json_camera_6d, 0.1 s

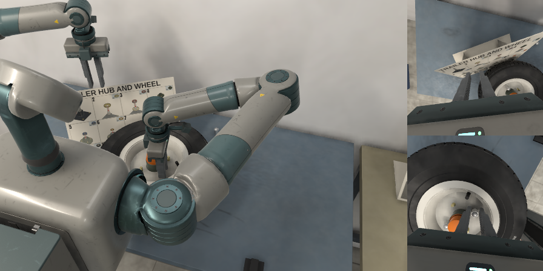R -133 116 1174, 0 70 72, -9 71 -69, 25. L -369 -181 1232, -1 69 72, 100 -4 5, 27. Base. Camera 1086, 1 -69 -72
{"right": {"position": [-0.133, 0.116, 1.174], "rotation": [0.996, 0.067, -0.064, -0.093, 0.715, -0.693], "gripper": 0.025}, "left": {"position": [-0.369, -0.181, 1.232], "rotation": [-0.058, -0.721, 0.691, 0.998, -0.036, 0.047], "gripper": 0.027}, "base": [0.000, 0.000, 0.000]}

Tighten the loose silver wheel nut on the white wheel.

{"right": {"position": [-0.133, 0.115, 1.173], "rotation": [0.999, 0.033, -0.031, -0.046, 0.717, -0.696], "gripper": 0.000}, "left": {"position": [-0.369, -0.182, 1.232], "rotation": [-0.058, -0.720, 0.691, 0.998, -0.036, 0.047], "gripper": 0.027}, "base": [0.000, 0.000, 0.000]}
